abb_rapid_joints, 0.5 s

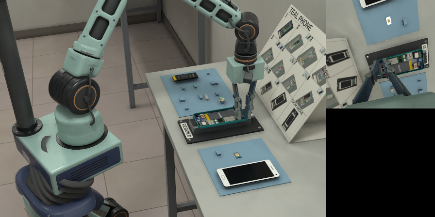R joints -5 31 -40 102 25 56 69, 472 -211 59, 1 0 -100, -91 42 -1, 17. Torso joints 303. Base. Camera -418 -1050 862, 48 69 -54, 80 -60 -5
MoveAbsJ [-4.9,31.4,-40.3,101.5,24.7,55.5,69.2], vmax, fine, tool0;
g_MoveTo 17.4;
Set_torso [303.5];
Set_base [0.0,0.0,0.0];

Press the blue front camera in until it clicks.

MoveAbsJ [-6.7,31.3,-40.7,101.8,24.0,55.4,71.1], vmax, fine, tool0;
g_MoveTo 0.4;
Set_base [0.1,-0.1,0.0];
